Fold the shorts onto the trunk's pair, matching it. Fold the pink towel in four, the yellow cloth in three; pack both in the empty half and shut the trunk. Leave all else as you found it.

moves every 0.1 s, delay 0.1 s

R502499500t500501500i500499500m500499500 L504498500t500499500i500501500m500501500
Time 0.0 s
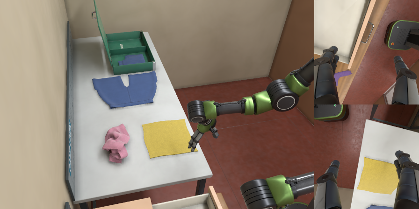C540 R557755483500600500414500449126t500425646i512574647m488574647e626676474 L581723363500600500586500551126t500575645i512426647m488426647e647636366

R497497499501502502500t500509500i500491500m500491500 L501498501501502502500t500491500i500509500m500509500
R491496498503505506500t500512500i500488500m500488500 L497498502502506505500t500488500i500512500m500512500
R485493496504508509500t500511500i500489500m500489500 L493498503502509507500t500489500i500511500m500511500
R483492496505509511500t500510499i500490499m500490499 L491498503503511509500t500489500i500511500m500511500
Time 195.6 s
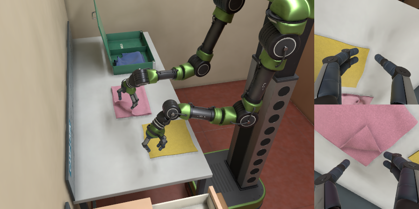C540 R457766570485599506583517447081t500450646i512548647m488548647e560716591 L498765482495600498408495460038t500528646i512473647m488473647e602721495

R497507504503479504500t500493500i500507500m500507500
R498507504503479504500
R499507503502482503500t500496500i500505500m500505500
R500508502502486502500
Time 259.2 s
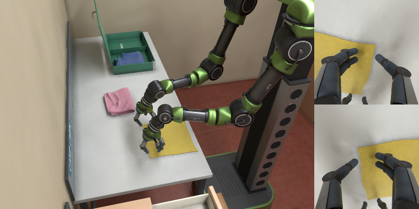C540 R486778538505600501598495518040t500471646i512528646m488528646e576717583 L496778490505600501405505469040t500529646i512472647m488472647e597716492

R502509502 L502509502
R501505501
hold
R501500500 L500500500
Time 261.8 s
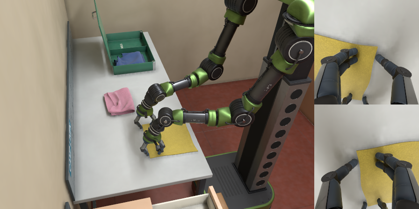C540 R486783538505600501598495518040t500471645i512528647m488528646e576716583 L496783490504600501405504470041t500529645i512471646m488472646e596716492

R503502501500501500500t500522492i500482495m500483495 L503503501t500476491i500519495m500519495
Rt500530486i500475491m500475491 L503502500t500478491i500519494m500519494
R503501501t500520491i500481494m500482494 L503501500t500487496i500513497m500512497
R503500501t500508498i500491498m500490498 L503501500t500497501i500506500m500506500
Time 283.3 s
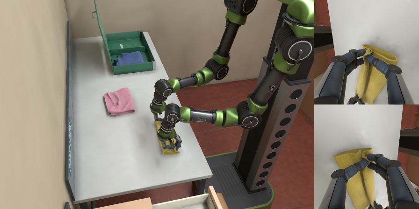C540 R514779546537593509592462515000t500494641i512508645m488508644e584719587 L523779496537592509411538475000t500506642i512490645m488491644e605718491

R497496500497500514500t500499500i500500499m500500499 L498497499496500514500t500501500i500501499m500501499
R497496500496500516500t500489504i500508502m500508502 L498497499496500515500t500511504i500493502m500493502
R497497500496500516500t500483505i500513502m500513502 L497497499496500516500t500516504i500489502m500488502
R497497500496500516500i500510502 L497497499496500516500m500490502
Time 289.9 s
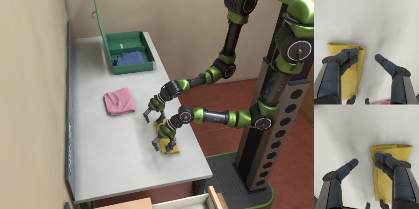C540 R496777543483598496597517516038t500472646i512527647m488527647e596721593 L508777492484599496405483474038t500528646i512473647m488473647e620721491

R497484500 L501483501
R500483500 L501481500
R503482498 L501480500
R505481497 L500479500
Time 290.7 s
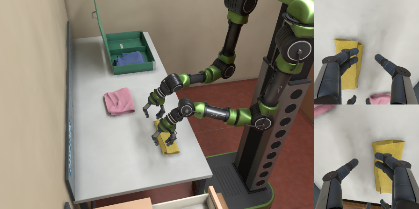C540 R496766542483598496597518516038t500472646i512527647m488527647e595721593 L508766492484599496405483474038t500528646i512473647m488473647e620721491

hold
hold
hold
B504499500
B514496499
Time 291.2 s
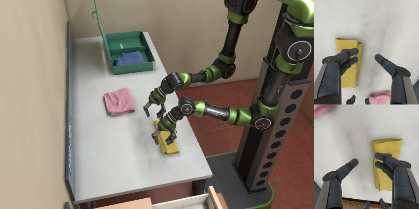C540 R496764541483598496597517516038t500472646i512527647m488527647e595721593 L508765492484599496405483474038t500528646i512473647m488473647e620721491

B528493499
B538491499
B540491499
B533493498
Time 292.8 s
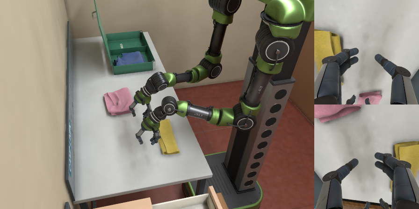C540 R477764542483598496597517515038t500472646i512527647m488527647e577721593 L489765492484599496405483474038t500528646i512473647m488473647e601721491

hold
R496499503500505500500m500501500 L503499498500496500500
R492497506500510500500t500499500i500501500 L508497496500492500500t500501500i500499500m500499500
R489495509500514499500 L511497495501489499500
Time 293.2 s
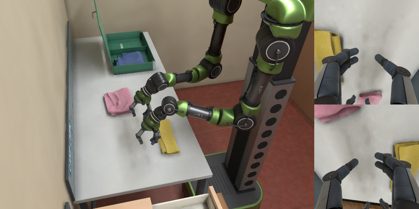C540 R477764542483598496597517514038t500472646i512527647m488527647e576721593 L489765492484599496405483473038t500528646i512473647m488473647e600721491

R486495510501516499500t500498500i500502500m500502500 L512496494501487499500
R485496510501518499500 L512497493501486498500
R483497511501519499500i500502500m500502500 L513497492501484498500i500499500m500499500
R483497511501520499500 L513497491501483498500
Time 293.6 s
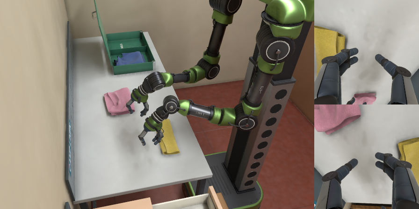C540 R473763545484599500599516497041t500470646i512528647m488529647e572721590 L493764490485599495410485460040t500529646i512472647m488472647e602721491

R483497512501521499500t500498500i500502500m500502500 L514496490501482498500t500501500i500499500
R483497512501522499500m500501500 L514496490501482498500
R483497513501523499500t500498500i500502500m500502500 L515497489501482498500i500499500m500499500
R484498513501524499500 L514498489501481498500t500501500
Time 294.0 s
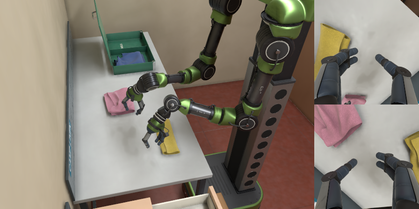C540 R467762549486599504595515473044t500469646i512530647m488530647e565719586 L497763487489599494419487442041t500530646i512472647m488472647e602721491

R484498513501524499500t500499500m500502500 L514498488501480498500i500499500m500499500
R485499513501524499500t500499500i500501500 L514498488501480498500
R486499513502523499500t500499500i500501500 L514498488500480498500t500501500i500499500m500499500
R487500513502521500500 L514498488500479498500
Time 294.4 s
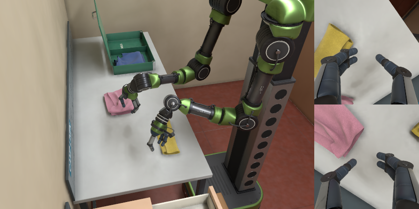C540 R461762554489599508584514448047t500468646i512531647m488532647e557716582 L502762483493599493434490425043t500530646i512471647m488471647e602721491

R488500512501519501500 L513499488500478499500
R488502512501519501500 L512499487500478499500
R488503512501518501500t500499500i500501500m500501500 L512500487499478500500
R489504512501518501500 L512500487499478500500
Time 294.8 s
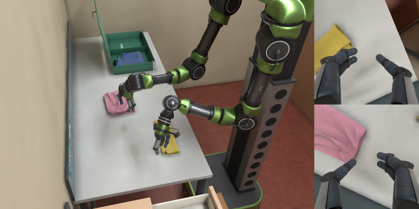C540 R457762557491599512571515431048t500467646i512532647m488532647e550714580 L505762479495600492452491413044t500531646i512470647m488470647e601721491

R490504512501518502500 L512500487498477500500
R491505511501517502500 L511500488499478500500
R491506510501517502500t500499500i500501500m500501500 L510500488499479500500
R492506510501516501500 L510501489499480500500
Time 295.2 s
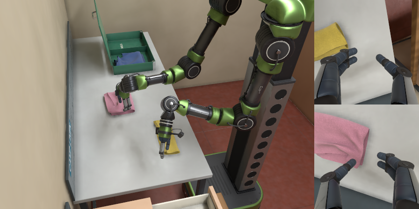C540 R453764562492599514555516418049t500466646i512533647m488533647e544710578 L509762474498599490476490403044t500531646i512470647m488470647e600721491

R494506509501515501500 L509501489499481499500t500501500i500499500m500499500
R495506509501514501500 L509501489499482499500
R496507508501513501500t500499500i500501500 L508501489499483500500
R496506508501512501500 L507501490499484500500
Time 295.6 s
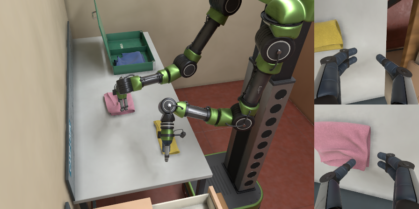C540 R450767565494598517536518409050t500466646i512533647m488533647e538707576 L512763470500599489502489401045t500531646i512470647m488470647e597721491

R497505507500511501500 L507501492499486500500
R498503505500508501500
R500501502 L503500498
L501499499500499500500
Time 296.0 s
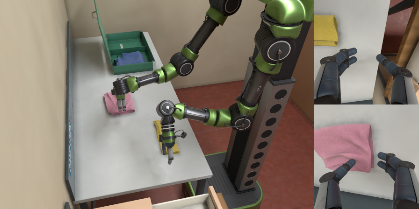C540 R449769568495598518524519405051t500465646i512534647m488533647e534704575 L514763467502599488519488402045t500532646i512469647m488469647e596721490

hold
R501499500
hold
R501501501
R501504501
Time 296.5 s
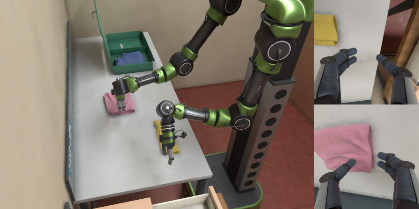C540 R449769568495598519523519405051t500465646i512534647m488533647e533704575 L515763466502599488520488403045t500532646i512469647m488469647e596721490

R502507502m500501500
R502510503
R502513504
R502514505499500500500
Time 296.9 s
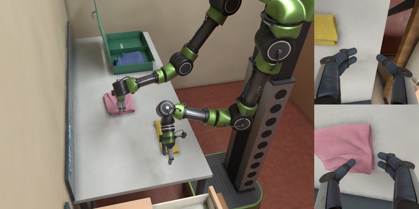C540 R449771568496598519523519405052t500465646i512534647m488534647e533704575 L514763466502599488519488403045t500532646i512469647m488469647e596721490

R502515505t500499500i500501500m500501500
R502514505
R502513504
R502510504
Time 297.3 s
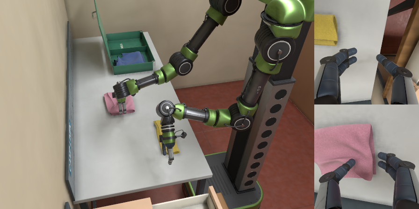C540 R449777570496598518523518404053t500465646i512534647m488534646e533704576 L514763467502599488519488403045t500532646i512469647m488469647e596721490

R502507503
R502504502
hold
hold
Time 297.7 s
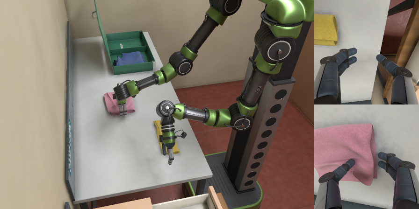C540 R449779570496598518523518404054t500463646i512534647m488535646e533704576 L514763467502599488519488403045t500532646i512469647m488469647e596721490

hold
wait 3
R501498500
hold
hold
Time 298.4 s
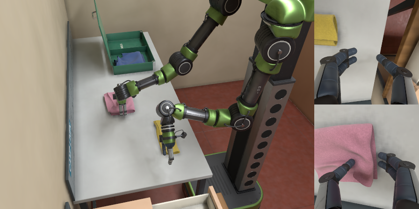C540 R450780570496598518523518404054t500464646i512534647m488535646e533704576 L514763467502599488519488403045t500532646i512469647m488469647e596721490

hold
R501500501
R501503501
R501507502
R501508502
R501507502
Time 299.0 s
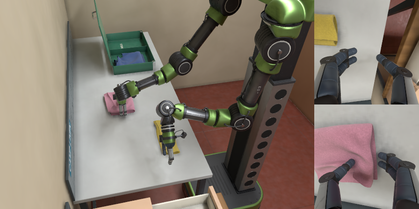C540 R450781571496598518523518404054t500464646i512534647m488535646e532703576 L514763467502599488519488403045t500532646i512469647m488469647e596721490

R501505501
L501500501
hold
R501503502
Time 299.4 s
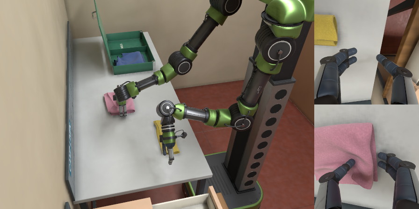C540 R449782571495598518523518404053t500464646i512534646m488534646e532703576 L515763466502599488519488403045t500532646i512469647m488469647e596720490

R501502502i500502501
hold
Rm500501501
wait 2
R501503501500500500500
R501502501499500499500
Rt500503500i500499500m500498500
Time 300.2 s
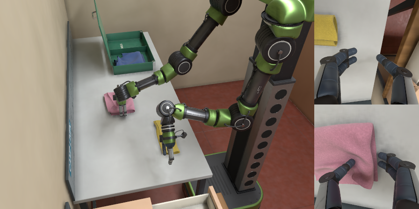C540 R449782571496598517523518404053t500464646i512534647m488535647e532703576 L515763467502599488519488403045t500532646i512469647m488469647e596721490

R501502502500500500500t500506499i500496500m500495500
R501502502501500500500t500512497i500491498m500491498
R502502503502500500500t500520495i500484497m500485497
R502501502502500500500t500524492i500481495m500482495
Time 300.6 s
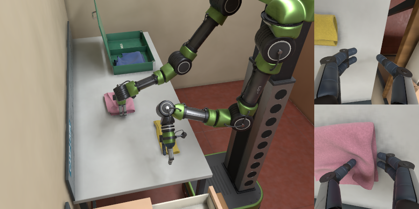C540 R449782571496599517523517404045t500468645i512531646m488531646e532703576 L514763467502599488519488403045t500532646i512469647m488469647e596721490

R501501502502500501500t500517495i500487497m500486497 L501499500
Rt500507499i500493499m500493499
R501501502501500501500t500501502i500497501m500498501
R501501502501500500500t500499502i500498501m500499501
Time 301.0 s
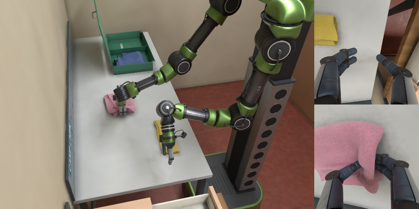C540 R449782572496598519523519405015t500485640i512518643m488517643e531703576 L514763467502599488519488403045t500532646i512469647m488469647e596721490

R501502503501500500500t500495503i500502502m500502502
R500502503502500500500t500492503i500504501m500504502
R500502503t500491503i500504501m500505501
R501501503t500494503i500501501m500502501
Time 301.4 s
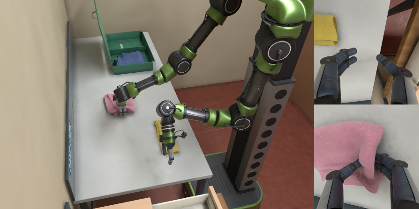C540 R449782572495598520523521405019t500483642i512520646m488519645e531702576 L515763466502599488519488403045t500532646i512469647m488469647e596721490

R501502504501500500500i500501501
Rt500505499i500495499m500494499
R501503504502500500500t500515494i500488496m500487496
R501502504t500524489i500480493m500479493
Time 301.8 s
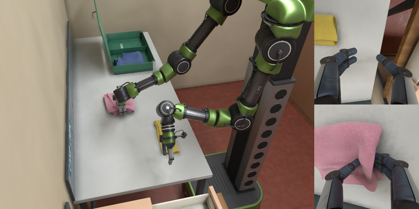C540 R449782573495597522523523405025t500479645i512521646m488521646e530702575 L515763466502599488519488403045t500532646i512469647m488469647e596721490

R501501503501500501500t500525488i500480492m500480492
R502501502501500501500t500524488i500480492m500481492
R502502503t500522489
R501502503502500500500t500523488i500480492m500481492
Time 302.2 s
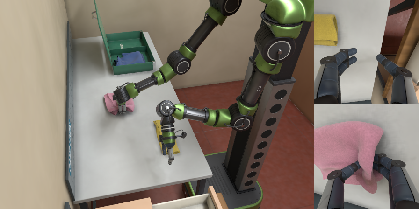C540 R448783574494597524522525406009t500488641i512514644m488513644e530702575 L514763467502599488519488403045t500532646i512469647m488469647e596721490

R501501504m500480492
hold
R501502503i500480491
Rm500480491
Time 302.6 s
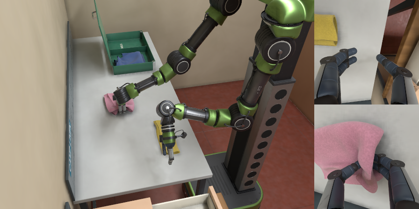C540 R448783575494597526523526406008t500488641i512513644m488513644e530701575 L515763467502599488519488403045t500532646i512469647m488469647e596721490

Rt500524487
R502502502
hold
R502503502
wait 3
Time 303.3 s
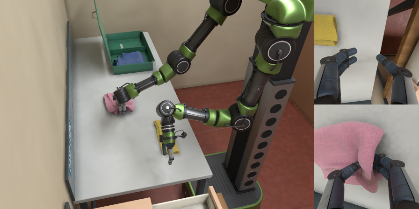C540 R448783575494596526523526406008t500488641i512513644m488513644e530701575 L515763466502599488519488403045t500532646i512469647m488469647e596721490

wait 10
R501499502499499500500
R501496503
R501492503498498499500
R502489503498498499500
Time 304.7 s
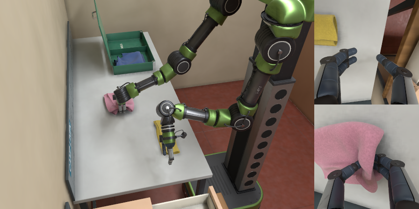C540 R448782575494597525523526406008t500488641i512513644m488513644e531702576 L514763467502599488519488403045t500532646i512469647m488469647e596721490

R502487503497498499500
R502485503497498500500
R501483503497498500500
R501482503498497500500
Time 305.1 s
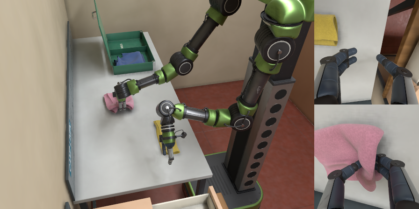C540 R448778576494598521526522406008t500488641i512513644m488513644e534705578 L514763467502599488519488403045t500532646i512469647m488469647e596721490

R501481503498497499500
R501479503498497499500
R501478504497495499500
R502476504497492499500
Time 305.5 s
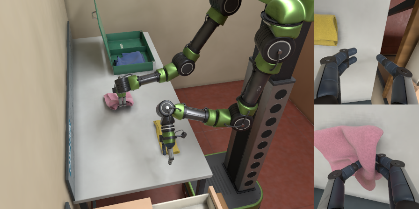C540 R448772577495598519529519406008t500488641i512513645m488513644e537707580 L514763467502599488519488403045t500532646i512469647m488469647e596721490

R502475505497490499500
R502474506497489499500
R502472507497489499500
R503471507497488498500
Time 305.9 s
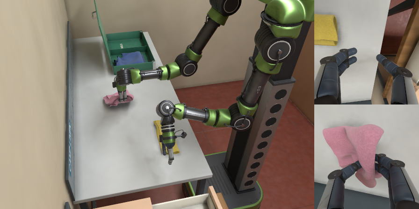C540 R449763579494599514540515410008t500488641i512514645m488513645e541710583 L515763467502599488519488403045t500532646i512469647m488469647e596721490

R503470506497488498500i500479491
R503470505497488498500
R504471503498486498500
R505471500498484498500i500479490
